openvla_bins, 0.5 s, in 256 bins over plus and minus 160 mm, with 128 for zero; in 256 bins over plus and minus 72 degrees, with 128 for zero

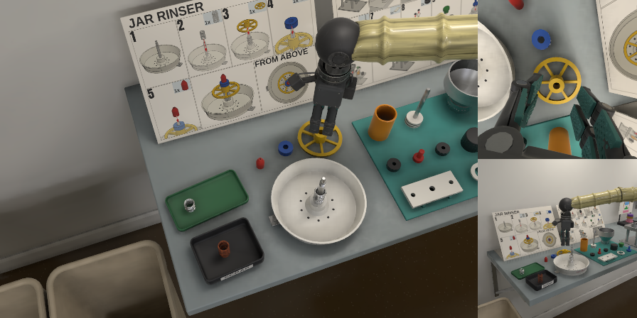R 188 -94 1074, 3 50 87, 26 -84 48, 54. Camera 975, -3 -50 -86

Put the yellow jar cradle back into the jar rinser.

130 150 162 128 128 128 104
